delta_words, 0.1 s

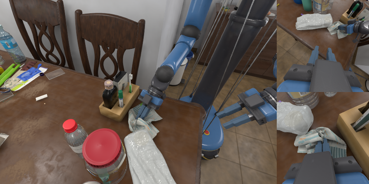R 27 538 354, -45 72 -53, -76 0 65, 6. L 299 390 256, -72 69 -8, -12 0 99, 30. Base. Camera 558, 2 72 69, 100 -3 0

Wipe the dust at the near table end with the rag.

R left 23 down 4 away 18 tipaway 1 cw 3 close 1 L left 1 down 1 tipaway 0 B500500500
